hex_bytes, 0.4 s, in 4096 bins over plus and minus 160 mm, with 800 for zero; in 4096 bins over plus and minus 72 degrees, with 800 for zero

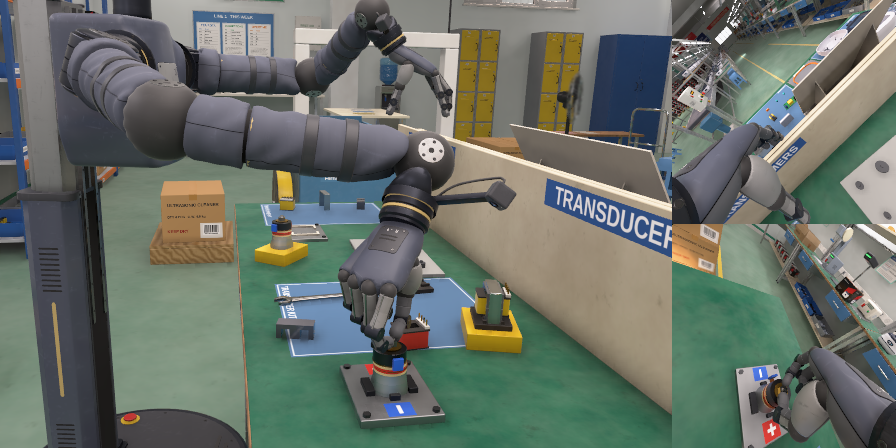R 65 296 624, 0 100 0, -52 0 -85, 3, tips 17 33 106, 19 58 108, 7 45 63, -10 42 56, -22 42 51. L 176 74 1305, 0 100 0, -100 0 2, 96, tips 15 12 123, 21 -106 124, 4 -106 125, -13 -107 122, -28 -104 102. Base. Camera 358, 1 24 97, 100 -2 0

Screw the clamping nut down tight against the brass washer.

81D80D80280A8043B9E958027E37FF7FF8147FF800800800800800800800800800800800800800800800000800800800800800800800800800800800800800800800800800800
